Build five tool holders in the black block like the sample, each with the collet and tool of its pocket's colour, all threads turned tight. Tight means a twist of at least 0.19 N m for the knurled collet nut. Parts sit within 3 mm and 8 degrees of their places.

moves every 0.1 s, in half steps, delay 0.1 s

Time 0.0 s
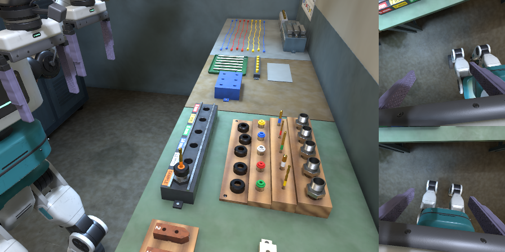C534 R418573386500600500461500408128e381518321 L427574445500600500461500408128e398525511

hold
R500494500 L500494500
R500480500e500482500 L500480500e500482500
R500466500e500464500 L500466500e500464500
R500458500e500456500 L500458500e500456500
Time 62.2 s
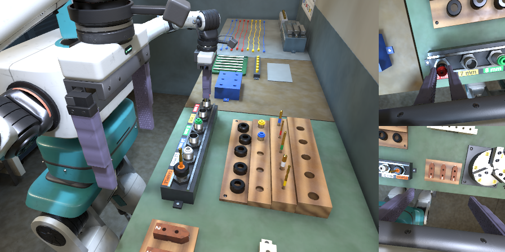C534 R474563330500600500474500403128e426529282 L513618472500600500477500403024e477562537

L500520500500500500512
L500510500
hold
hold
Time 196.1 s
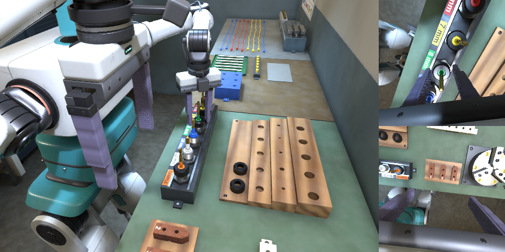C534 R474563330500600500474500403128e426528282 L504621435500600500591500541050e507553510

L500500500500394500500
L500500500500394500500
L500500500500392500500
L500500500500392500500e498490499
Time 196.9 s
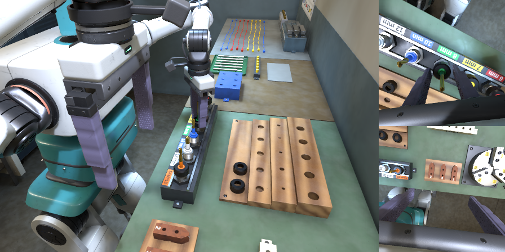C534 R474563330500600500474500403128e426528282 L504621435500600500455500589050e507550510

L498500499500436500500
L500498500500474500500
L500500500
hold
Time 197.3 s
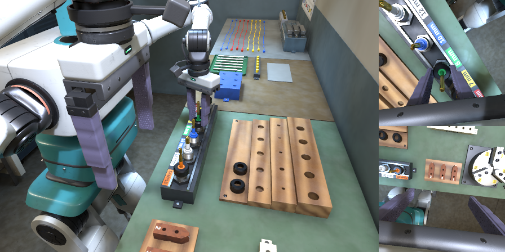C534 R474563330500600500474500403128e426528282 L504620435500600500424500565040e506548510

hold
hold
L500500500500500500490
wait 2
L500500500501542498500
L500500500501586498500
L500500500500604500500
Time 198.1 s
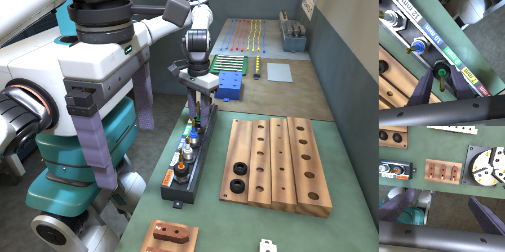C534 R474563330500600500474500403128e426528282 L504621435500600500440500580040e507549510

L500500500500604500500
L500500500500604500500
L500500500500604500500e500504500
L500500500500604500500
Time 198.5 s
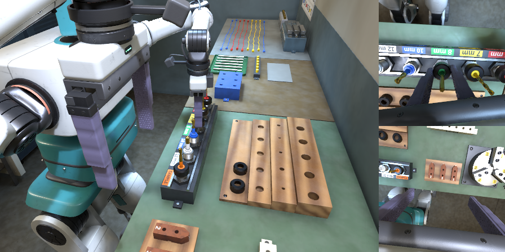C534 R474563330500600500474500403128e426528282 L504621435500600500513500599040e507551510

L500500500500604500500
L501500498500604500500e501500498
L501500498501602498500
L501500498501604498500
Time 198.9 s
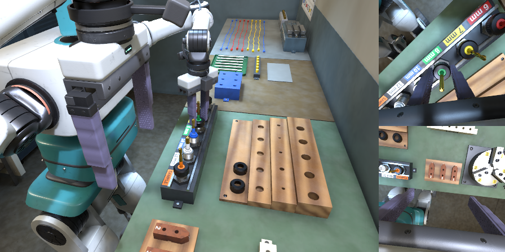C534 R474563330500600500474500403128e426528282 L504621435500600500584500554040e507552510

L500500500500604500500
L500500500500604500500
L500500500500604500500
L501500498500604500500e501502498
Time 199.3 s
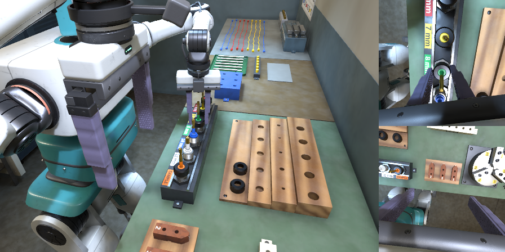C534 R474563330500600500474500403128e426528282 L504621435500600500599500488040e508554510

L501500498500604500500
L500500500500604500500
L500500500500604500500
L500500500500604500500e500500500
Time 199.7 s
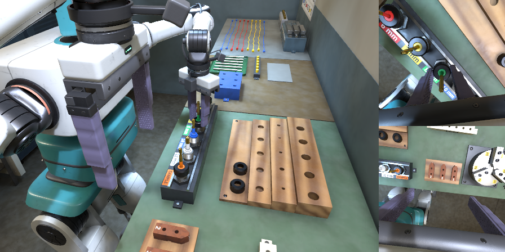C534 R474563330500600500474500403128e426528282 L504621435500600500562500422040e508555510

L500500500500604500500
L500500500500604500500
L500500500500602500500
L500500500500590500500
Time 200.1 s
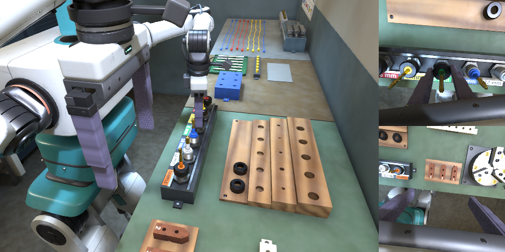C534 R474563330500600500474500403128e426528282 L504621435500600500480500402040e508557510

L500500500500578500500e499496502
L500500500500574500500
L500500500500574500490
L500500500500574500500
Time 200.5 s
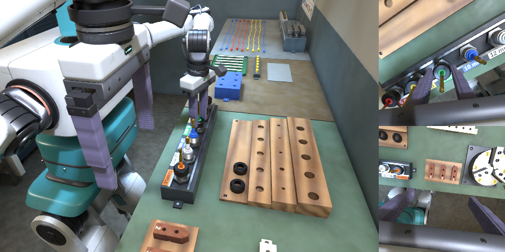C534 R474563330500600500474500403128e426528282 L504621435500600500437500422042e508557510

L500500500500568500500
L500500500500544500500
hold
L500500500500506500500
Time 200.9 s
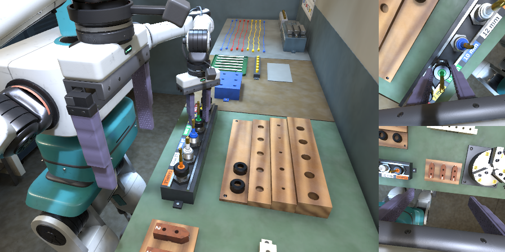C534 R474563330500600500474500403128e426528282 L504621435500600500413500452042e508558510

hold
hold
hold
L500500500500502500513
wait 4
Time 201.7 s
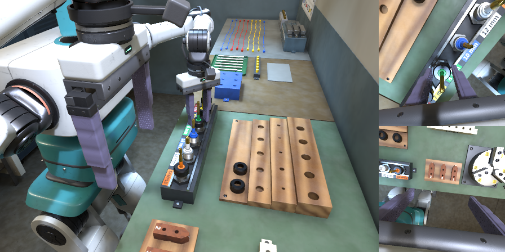C534 R474563330500600500474500403128e426528282 L504621435500600500412500452054e508558510

hold
L500490500500496500500
L500472500500488500500
L500450500500478500500
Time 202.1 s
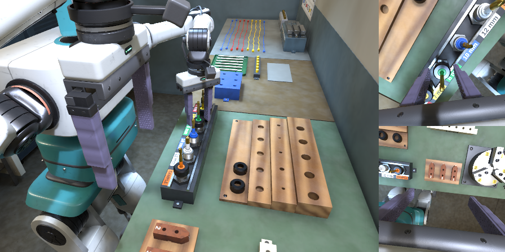C534 R474563330500600500474500403128e426528282 L504619435500600500413500451054e508558510

L500430500500468500500
L500422500500464500500e496456495
L500424500500466500500e496454492
L502438497502470501500
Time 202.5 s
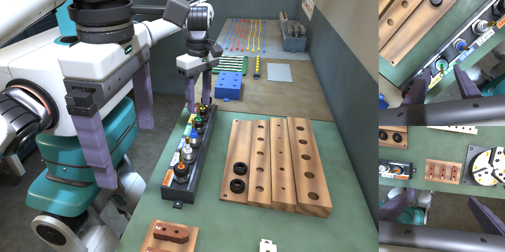C534 R474563330500600500474500403128e426528282 L504604435500600500427500432054e507551509

L508460491502476501500
L520480477500476500500
L534496460500472500500
L546508446500468500500
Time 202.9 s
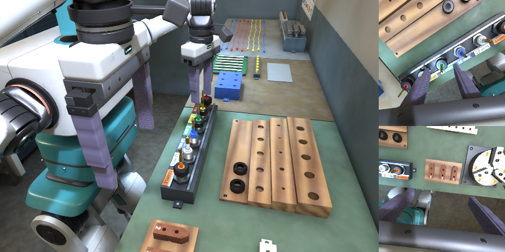C534 R474563330500600500474500403128e426528282 L508596430500600500445500417054e510545503

L554520438500466500500
L553530439498464499500e522498445
L543542447498462499500
L536550454498460499500
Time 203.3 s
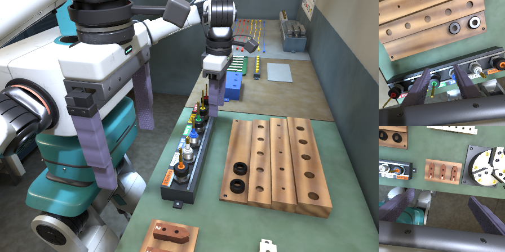C534 R474564330500600500474500403128e426528282 L518601419500600500466500406054e514544494

L534558453498462499500
L535560451498462499500
L535560451499462497500
L537562452499462497500
